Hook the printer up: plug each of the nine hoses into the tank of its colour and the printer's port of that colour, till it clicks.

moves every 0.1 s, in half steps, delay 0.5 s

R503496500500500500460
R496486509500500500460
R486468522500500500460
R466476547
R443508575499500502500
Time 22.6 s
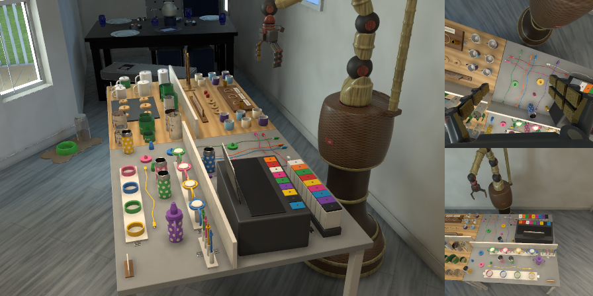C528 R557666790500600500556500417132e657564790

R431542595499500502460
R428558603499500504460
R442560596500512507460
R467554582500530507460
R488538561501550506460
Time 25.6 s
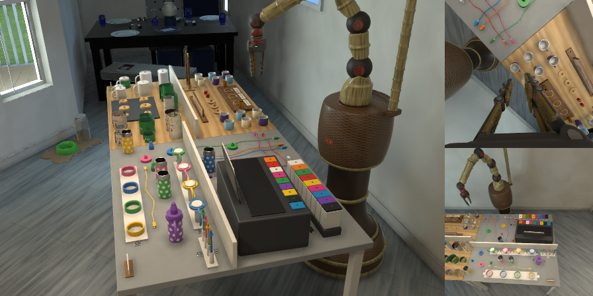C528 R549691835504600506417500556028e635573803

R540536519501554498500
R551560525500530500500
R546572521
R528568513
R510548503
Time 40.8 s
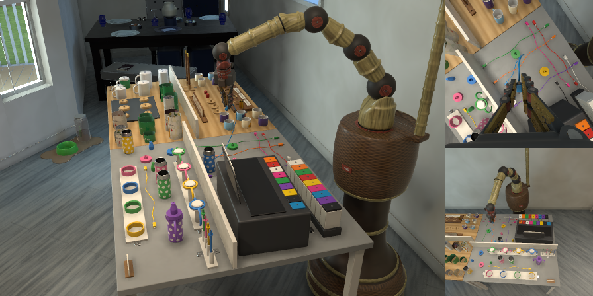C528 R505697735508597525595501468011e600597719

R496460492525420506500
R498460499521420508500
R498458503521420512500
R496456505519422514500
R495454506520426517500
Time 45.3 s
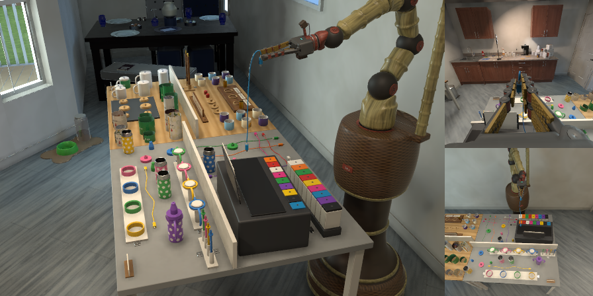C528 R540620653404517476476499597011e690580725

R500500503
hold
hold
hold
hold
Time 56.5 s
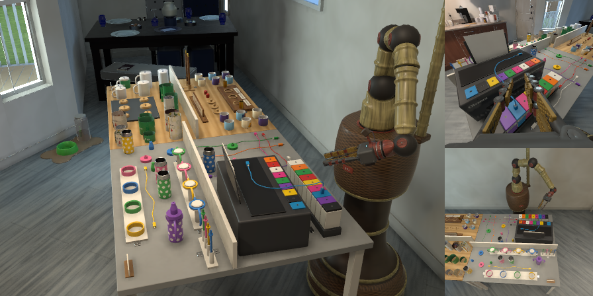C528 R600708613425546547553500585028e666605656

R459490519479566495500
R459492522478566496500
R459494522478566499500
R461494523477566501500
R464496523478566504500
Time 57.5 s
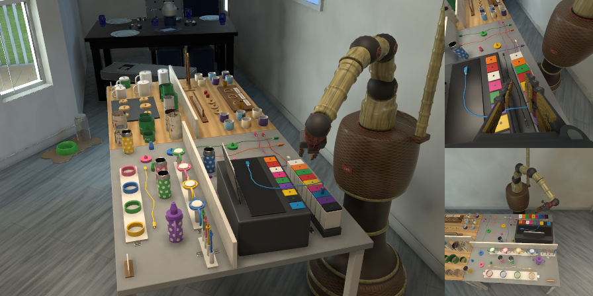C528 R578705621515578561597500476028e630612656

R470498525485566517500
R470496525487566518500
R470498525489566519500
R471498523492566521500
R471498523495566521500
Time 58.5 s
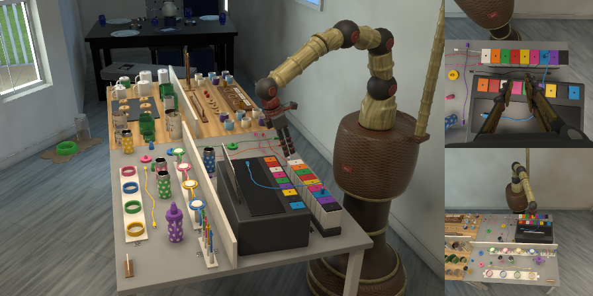C528 R560705632529596503513499401028e624601683

R474500516509568519500
R471500516511566518500
R471498516515566516500
R469500515517568515500
R467502515518568513500
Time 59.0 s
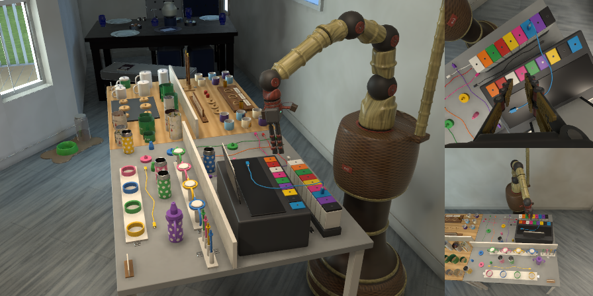C528 R554705636511599494461499408028e630596690

R460504518517568510500
R446510523520566507500
R433516531518562506500
R425536535512544504500
R429550537506522502500
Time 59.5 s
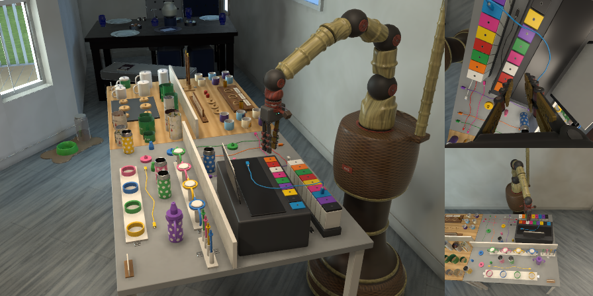C528 R545706639496600506413499451028e630596687

R453562528
R479558515
R499536504
hold
hold
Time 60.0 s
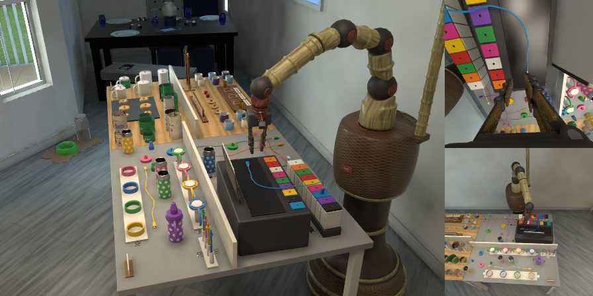C528 R530712645498598520400499493028e615608682

hold
hold
hold
R502498501
R503498500
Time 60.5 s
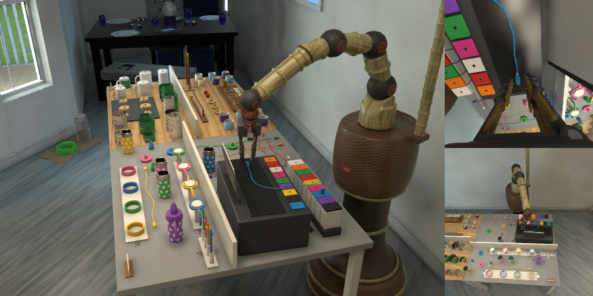C528 R525722648498598520400499494028e612612681

hold
hold
hold
R503498500500498500500
R505502496500496500500
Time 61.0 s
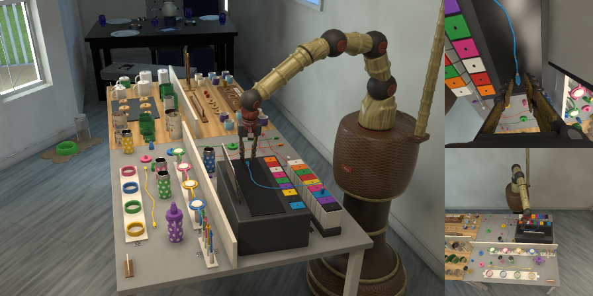C528 R525722647498598520400499493028e612612681

R506504495501494498500
R505506496
R503506500
R502508501
R502506504
R500506503
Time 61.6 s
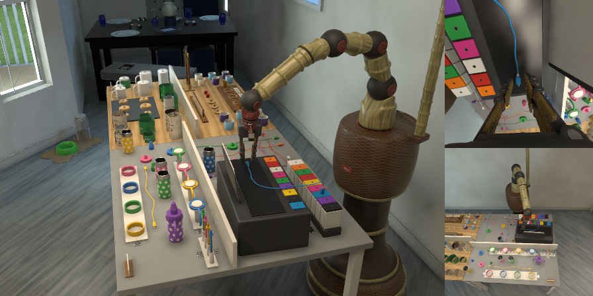C528 R525723647498598520400499492028e612613680

R502506501
R502508501
R503508502
R503508502
R502508501
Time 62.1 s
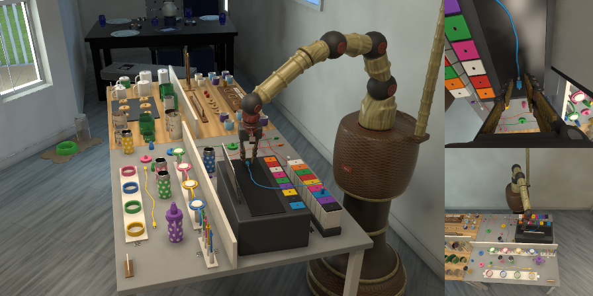C528 R526725646498598521400500490028e611614680

R502508501
R500508503
R502508501
R503496502
R503496502
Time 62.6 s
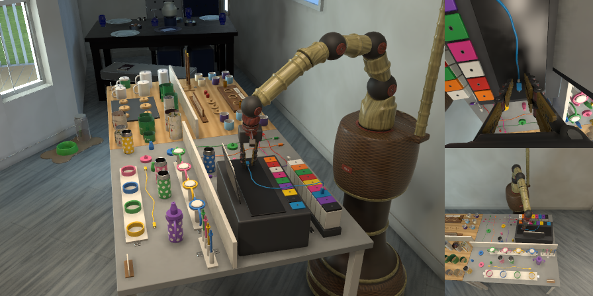C528 R526728646498598521400500490028e610615679

hold
hold
hold
hold
R502496501500500500472
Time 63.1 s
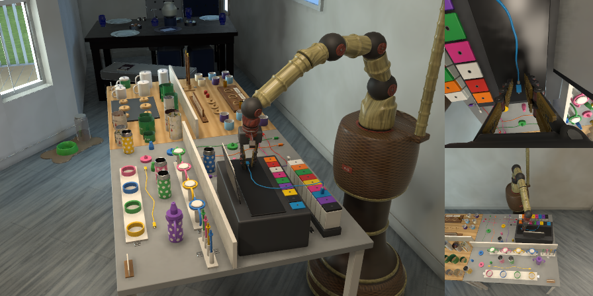C528 R526729646498598520400500490028e610616679

hold
R502498501
hold
hold
hold
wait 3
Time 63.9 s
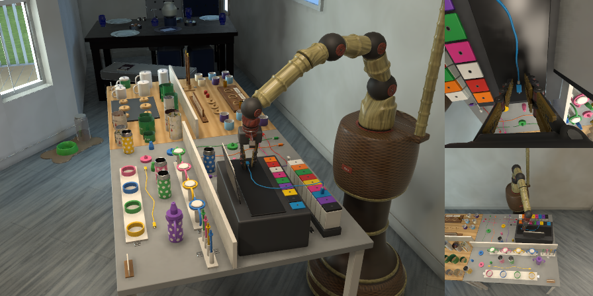C528 R526729646498598521400500490025e610616679

hold
hold
hold
hold
hold
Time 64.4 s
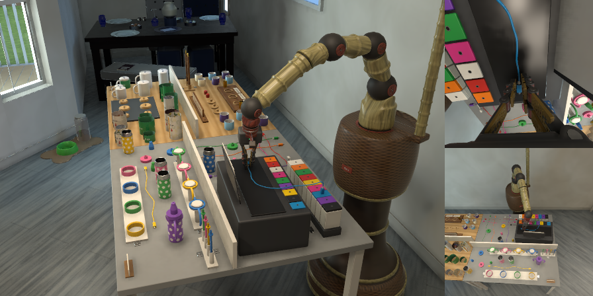C528 R526729646498598521400500490012e610616679

hold
hold
hold
hold
hold
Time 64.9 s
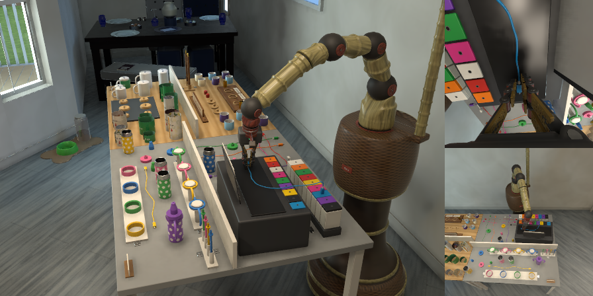C528 R526729646498598521400500490011e610616679

hold
R502496504
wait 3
R509468491
R518438479
R538420451
R559426429498498499500
R571428413490492497500
R570422410475488497500
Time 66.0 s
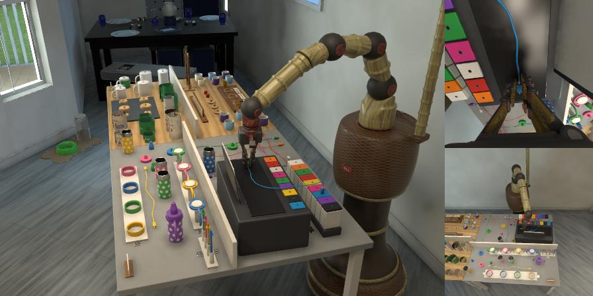C528 R526729646498598521400500490011e611615679

R570416417459484492500
R567410425444482489500
R563410430436478483500
R559410429433478481500
R556414427434478479500
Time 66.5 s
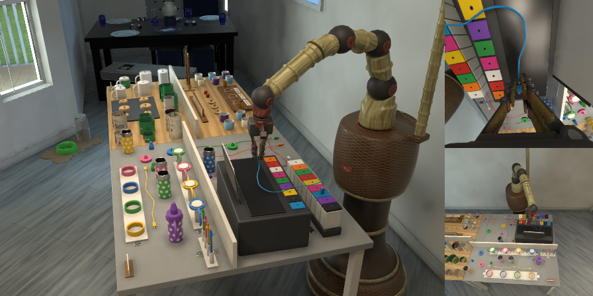C528 R540709627497599513401499486011e622604677

R555414424433478476500
R556416422436476473500
R556418422435476470500
R557430418436476469500
R556456417437478467500
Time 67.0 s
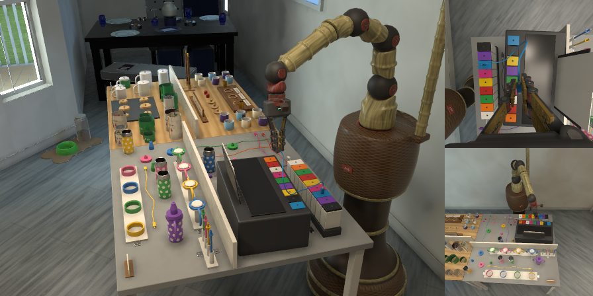C528 R555689610510594468405500470011e633592688

R534510436445480470500
R509566464454484471500
R491604489462488475500
R483622500469490478500
R480628503479494488500
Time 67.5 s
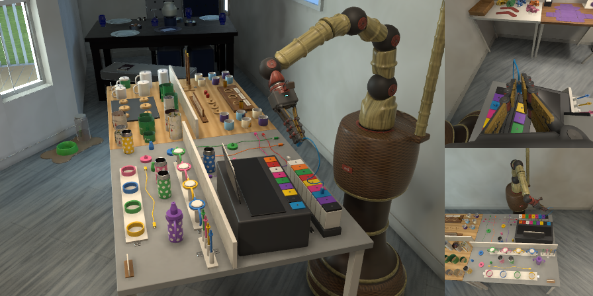C528 R570670589540560430413500451011e628596688

R482630501489498495500
R483618500
R483604500
R483580500500502500500
R484560501
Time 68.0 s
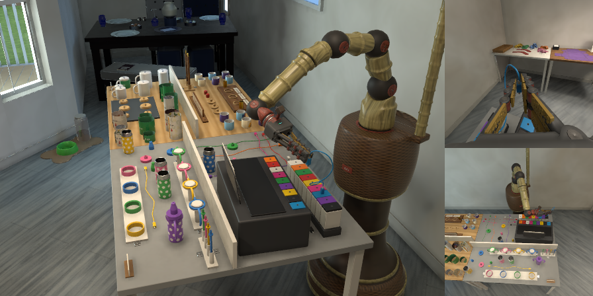C528 R570691582559524423421500439011e608623679

R489532502
hold
hold
hold
hold
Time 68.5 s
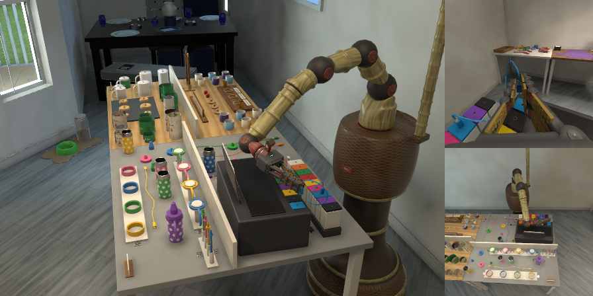C528 R566718581560520422421500439011e599642675

hold
hold
hold
hold
R502498501
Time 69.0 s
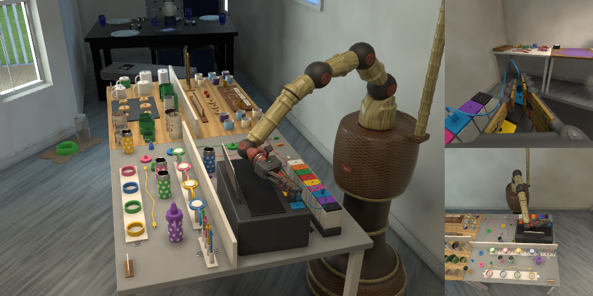C528 R565721581559521422420500439011e598643675

R500502500
R500504500
R502506501
R502508504
R502508504
R502508504
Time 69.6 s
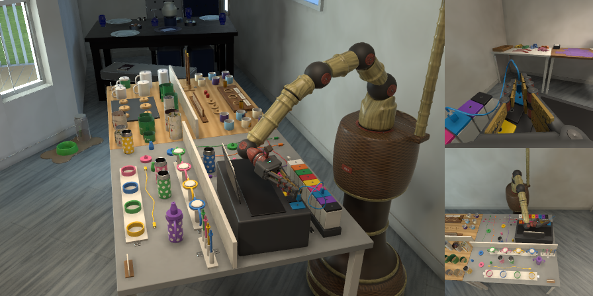C528 R565721581559521422421500439011e598644675

R502506501
R503506502502500501500
R504508501503500502500
R504512501
R504514501503500502500
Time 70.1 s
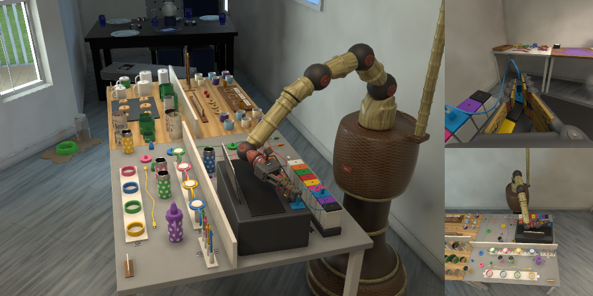C528 R564724581559520422420500439011e597646675

R504518501
R504522501
R504524501
R506528499
R506526499
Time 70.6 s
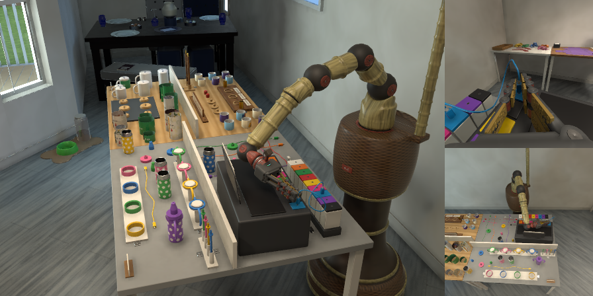C528 R564725581559521422420499439011e597646674

R506528499
R506532499
R506536499
R506542499
R500500497500500500500
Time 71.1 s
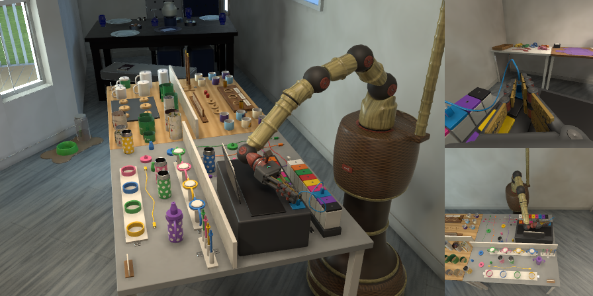C528 R564727581559520422421499439011e596649674

hold
hold
hold
hold
hold
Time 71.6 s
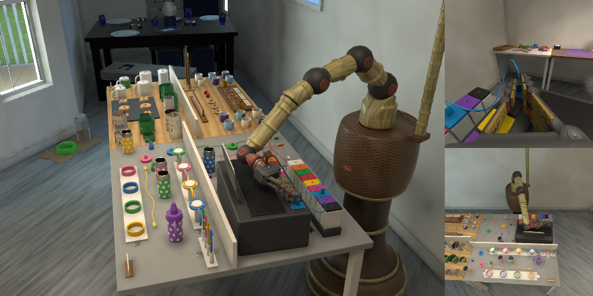C528 R564727581560518422421498439011e595651674

R503496502500500500500
hold
hold
hold
hold
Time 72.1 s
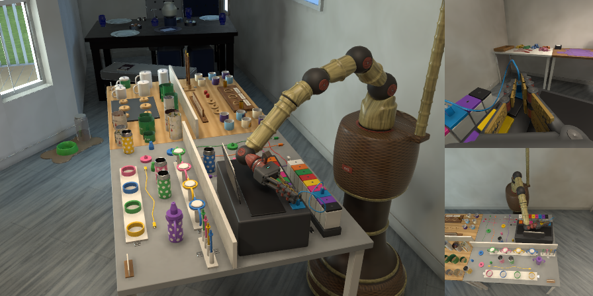C528 R564727581561519423421499438011e596649674

R503494502
hold
hold
R503496502
hold
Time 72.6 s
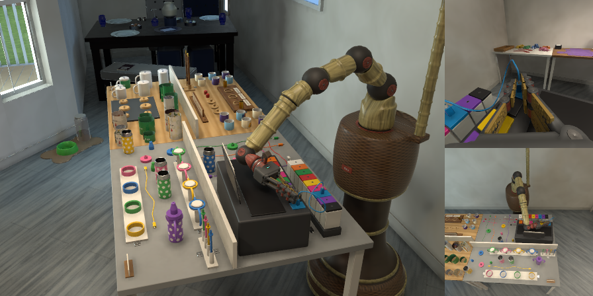C528 R564727581561519423421500438011e596649674

hold
hold
hold
R503496502500500500513
hold
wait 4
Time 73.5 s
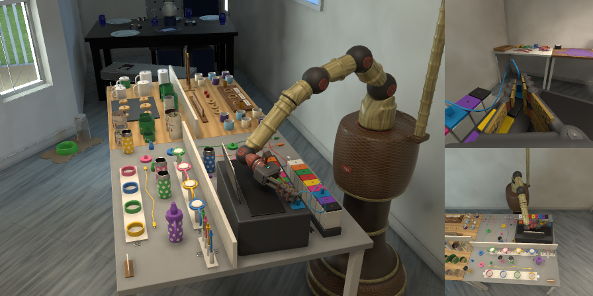C528 R564727581560519423421499438011e596648674

R500496503
hold
hold
hold
R489472515499502502503
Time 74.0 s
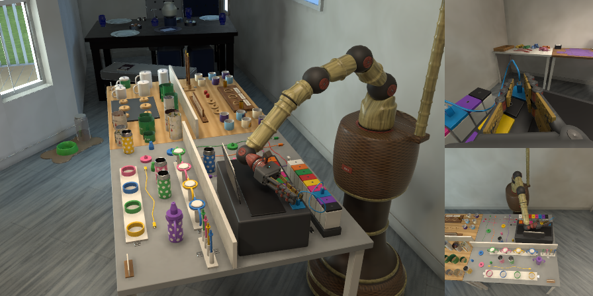C528 R564727581561519423421499438024e596648674

R478442526
R478400531
R488378523502500501500
R495358514505500504500
R501354513508500506500
R500354527513502509500
R501362550518504513500
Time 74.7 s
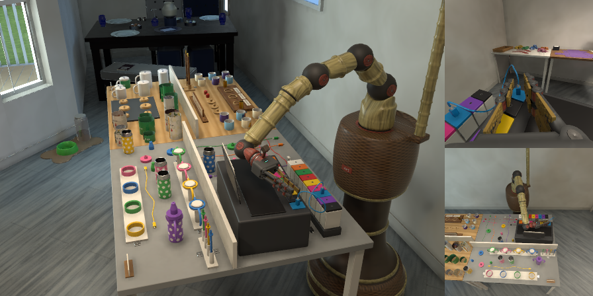C528 R561717584560519422421499439028e597641677

R500386584523506516500
R502416613526508519500
R501450634530510520500
R500474643531510518500
R500494646531510518500
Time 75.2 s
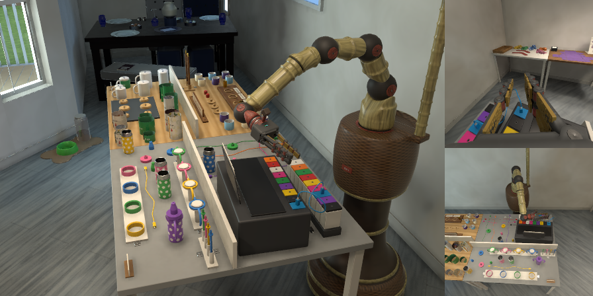C528 R560681591556530423419499441028e608613685

R500502643533510519500
R503504643534510517500
R503504643534510517500
R503506643535510516500
R503506643535510516500
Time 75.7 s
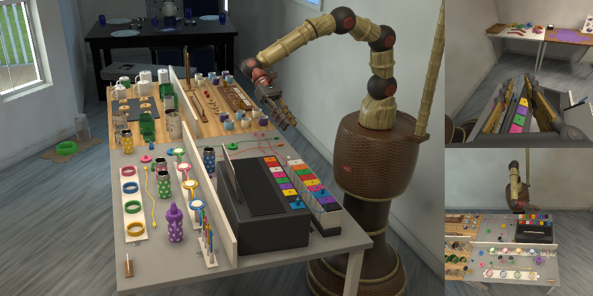C528 R560669623541557429414498449028e626592702

R501506642537510514500
R501510642537510514500
R502524637538510513500
R502542630536510511500
R502570613536510511500
